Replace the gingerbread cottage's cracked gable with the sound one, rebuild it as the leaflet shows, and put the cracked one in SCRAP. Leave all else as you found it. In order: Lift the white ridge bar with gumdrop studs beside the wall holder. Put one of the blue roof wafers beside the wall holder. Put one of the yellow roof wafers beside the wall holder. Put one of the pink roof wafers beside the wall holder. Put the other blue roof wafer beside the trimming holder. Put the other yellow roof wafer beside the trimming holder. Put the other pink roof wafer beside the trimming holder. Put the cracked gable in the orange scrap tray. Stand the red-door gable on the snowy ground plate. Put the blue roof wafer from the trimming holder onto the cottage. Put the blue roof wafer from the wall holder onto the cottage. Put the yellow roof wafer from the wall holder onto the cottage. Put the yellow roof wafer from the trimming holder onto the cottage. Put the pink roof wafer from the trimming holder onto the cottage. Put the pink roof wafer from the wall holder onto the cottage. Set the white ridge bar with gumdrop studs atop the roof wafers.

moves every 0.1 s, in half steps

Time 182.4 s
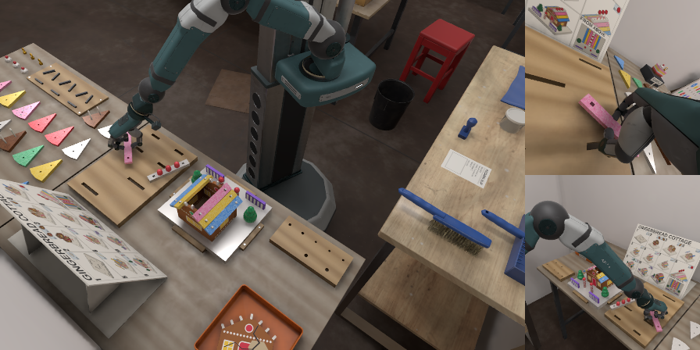C552 R407727446501600499405501470009t518530606i518563608m507544565e489612478

R535454469490514484500
R551464455487520478500
R562470446486524474500m500501499
R565472445488526474500
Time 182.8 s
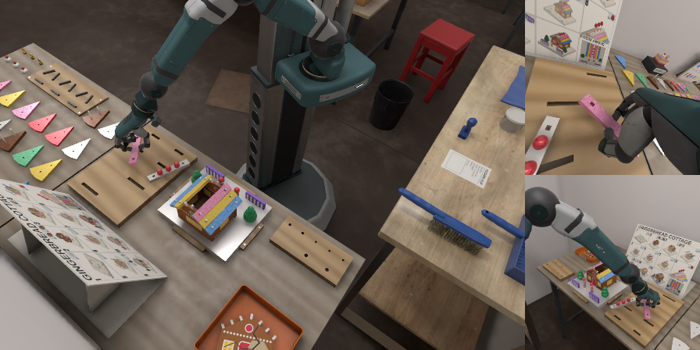C552 R418720437516598488402514484009t518530606i518563608m507544563e495604475

R565472443488526472500
R567472441490526472500
R567472441492526473500
R569472439496528473500
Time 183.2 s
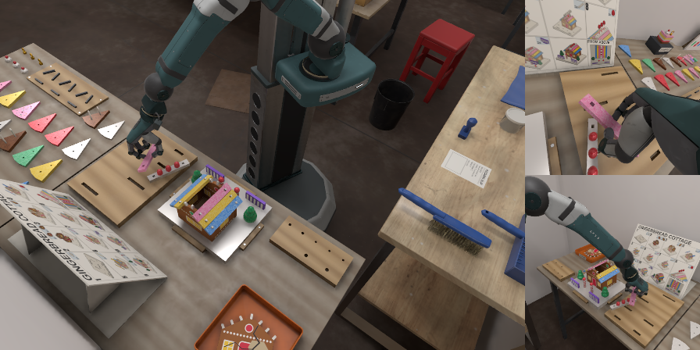C552 R433714424531592477405532502009t518530606i518563608m507545563e502599471

R572470438498528473500
R572470436500528474500
R574470434502530474500
R576468434504530474500
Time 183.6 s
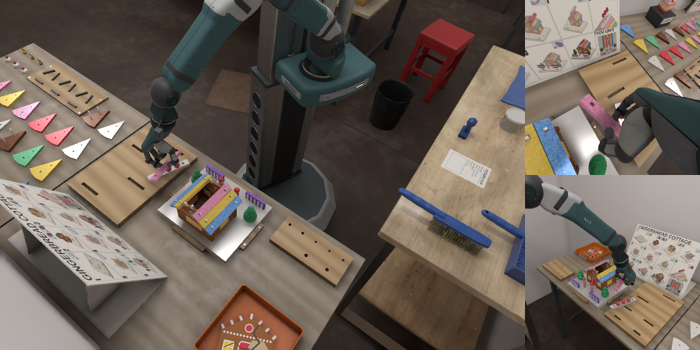C552 R449707411542585469416550521009t518530606i518563608m507545563e508595466

R579468433507530477500
R579470433509528477500
R574476434511526481500
R567484441510522485500
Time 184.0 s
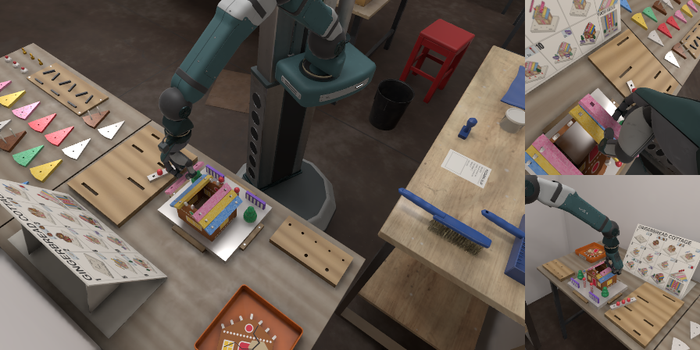C552 R463702398547581465429559539009t518530606i518563608m507545563e515594459

R550504459507514491500
R530520476
R514518490
hold
